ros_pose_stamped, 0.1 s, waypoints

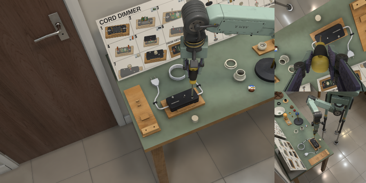R 593 -222 241, 1 -7 -100, 96 28 -1, 31. Base. Camera 437 365 966, 35 -48 -80, -91 -40 -15
pose: {position: {x: 0.5933, y: -0.2222, z: 0.2406}, orientation: {x: 0.599, y: 0.800, z: -0.023, w: 0.025}}
gripper: {position: 0.0307}
base: {forward: 0.0000, left: 0.0000, turn_left: 0.000}

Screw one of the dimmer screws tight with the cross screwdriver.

pose: {position: {x: 0.5929, y: -0.2232, z: 0.2407}, orientation: {x: 0.498, y: 0.867, z: -0.018, w: 0.026}}
gripper: {position: 0.0000}
base: {forward: -0.0001, left: -0.0003, turn_left: 0.000}
